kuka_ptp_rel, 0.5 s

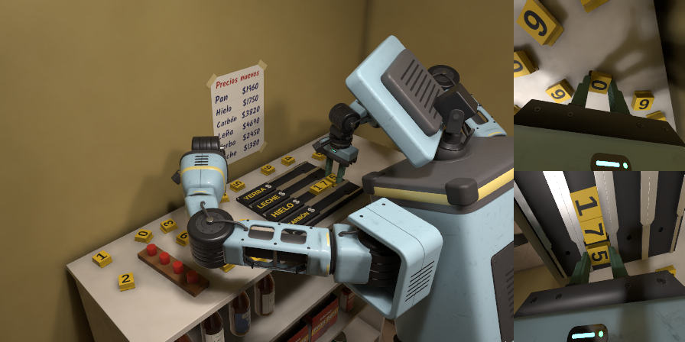R joints 137 20 -109 102 -74 75 -21, 469 -54 36, 9 1 -100, 99 13 9, 33. L joints 113 51 -81 85 -91 99 89, 554 345 21, 0 0 -100, 82 -57 0, 33. Torso joints 442. Base. Camera -335 820 766, 70 -50 -52, -59 -81 -1

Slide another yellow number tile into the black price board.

R: PTP_REL {A1 -1.62, A2 -1.41, A3 0.29, A4 -4.28, A5 3.06, A6 2.49, A7 -3.17}
R: GRIP(23.7)
L: PTP_REL {A1 -0.01, A2 -0.10, A3 -0.02, A4 -0.17, A5 -0.02, A6 0.00, A7 -0.08}
L: GRIP(23.7)
